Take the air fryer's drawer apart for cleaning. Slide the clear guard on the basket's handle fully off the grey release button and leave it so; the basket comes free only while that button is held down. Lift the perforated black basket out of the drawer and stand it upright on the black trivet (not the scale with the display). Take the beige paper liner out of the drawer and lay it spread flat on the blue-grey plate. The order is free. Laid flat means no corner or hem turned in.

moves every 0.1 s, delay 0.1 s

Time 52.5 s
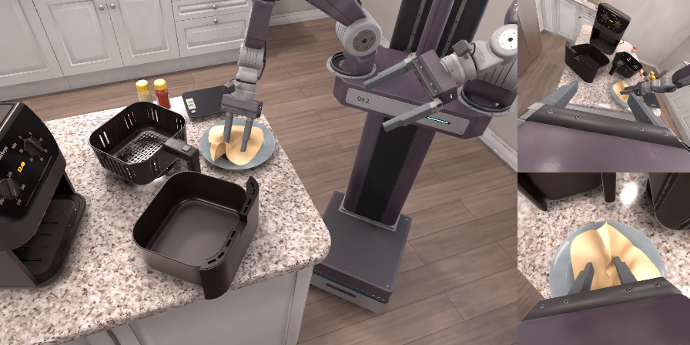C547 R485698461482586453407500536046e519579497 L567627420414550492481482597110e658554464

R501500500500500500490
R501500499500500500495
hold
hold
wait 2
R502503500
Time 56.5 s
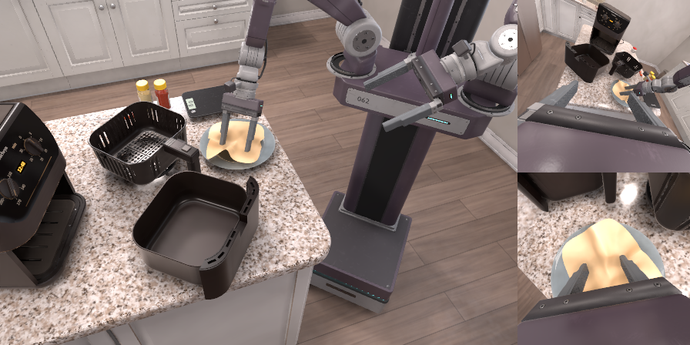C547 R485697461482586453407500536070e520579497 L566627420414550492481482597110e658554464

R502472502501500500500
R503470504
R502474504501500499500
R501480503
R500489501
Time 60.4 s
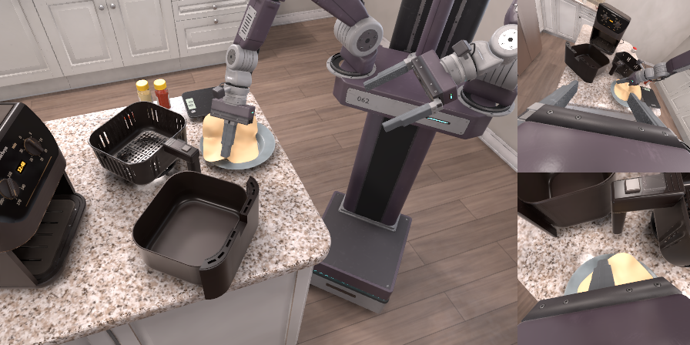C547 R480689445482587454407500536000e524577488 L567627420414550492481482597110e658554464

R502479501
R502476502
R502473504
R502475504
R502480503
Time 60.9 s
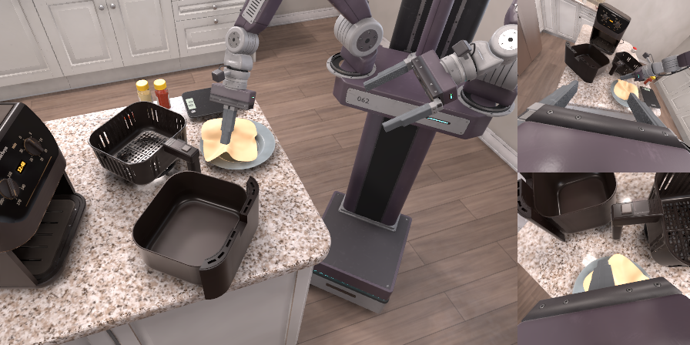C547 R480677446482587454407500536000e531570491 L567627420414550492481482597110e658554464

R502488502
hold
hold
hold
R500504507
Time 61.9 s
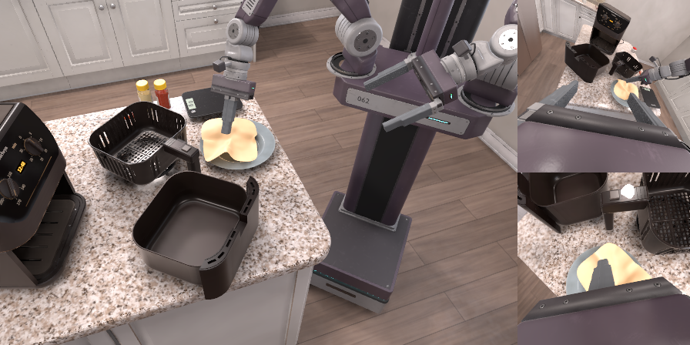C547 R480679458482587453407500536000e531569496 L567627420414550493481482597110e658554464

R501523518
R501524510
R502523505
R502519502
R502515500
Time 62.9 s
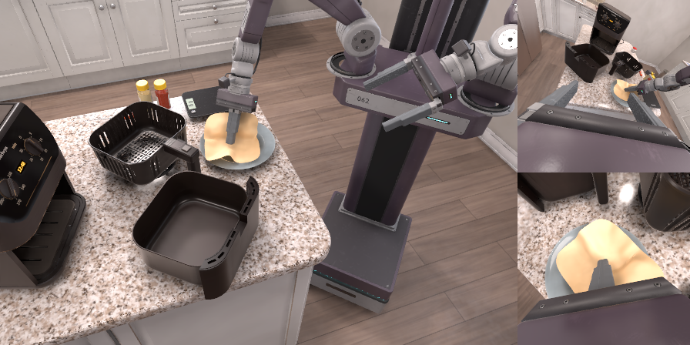C547 R482696465482587453406500535000e520578499 L567627420414550492481482597110e658554464

R510499497
R509499497
R506499498
R503498499
R502494500
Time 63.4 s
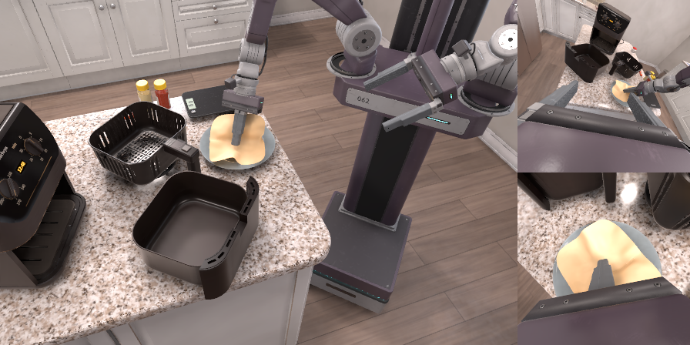C547 R486695463482587453406500535000e521577498 L567627420414550492481482597110e658554464

R501488500
R501481500
R502476501
R502471502
R502467503
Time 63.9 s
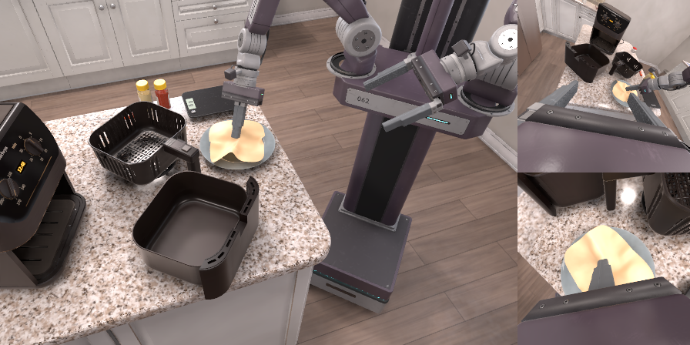C547 R486687463482587453406500535000e526572499 L567627420414550492481482597110e658554464

R502471502
R502479502
R501489501
hold
hold
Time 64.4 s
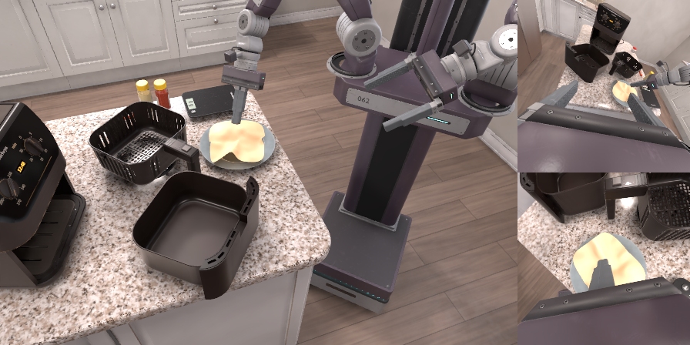C547 R487676465482587453406500535000e536565501 L567627420414550492481482597110e658554464

hold
hold
R502492501500500500540
R502484502500500500540
R502475504500500500540
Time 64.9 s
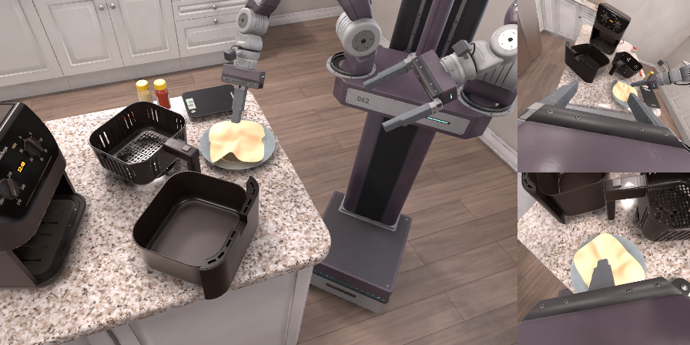C547 R487674465482587453406500535000e536565501 L567627420414550492481482597110e658554464

R503468505500500500540
R503465505500500500520
R503466505
R503473504
R502482503
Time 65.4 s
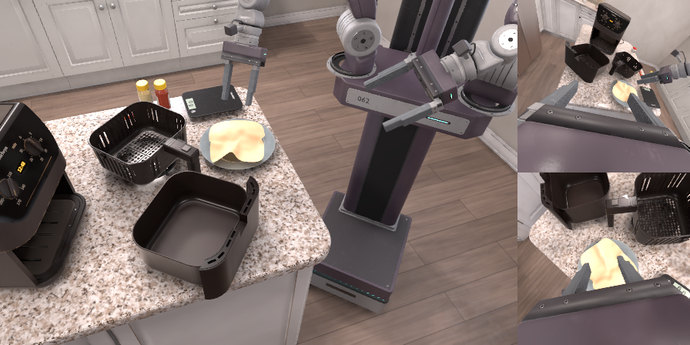C547 R488658468482587453407500535060e548559503 L567627420414550492481482597110e658554464

R501491501
hold
hold
hold
hold
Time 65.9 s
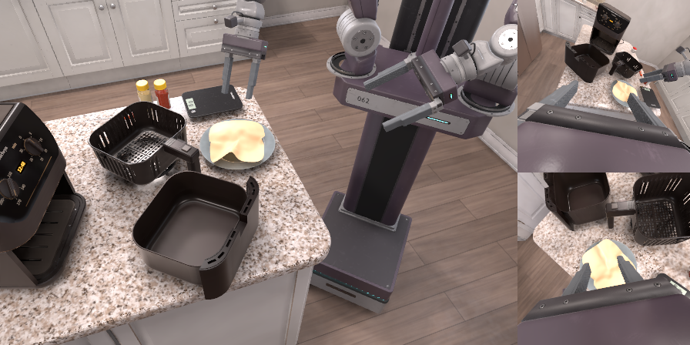C547 R488655468482587453406500535060e551558504 L567627420414550492481482597110e658554464

hold
hold
hold
hold
hold
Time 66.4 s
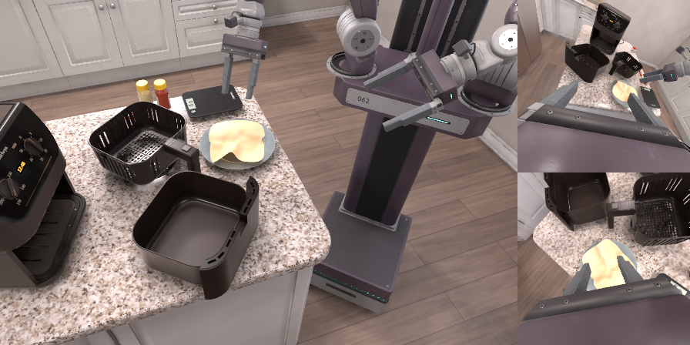C547 R488655468482587453406500535060e551558504 L567627420414550492481482597110e658554464

hold
hold
hold
hold
hold
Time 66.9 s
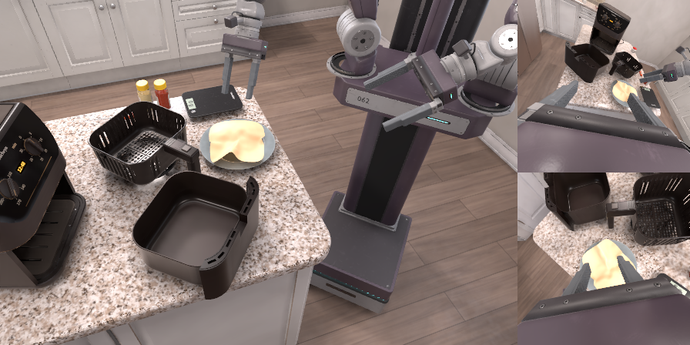C547 R488655468482587453406500535060e551558504 L567627420414550492481482597110e658554464

done
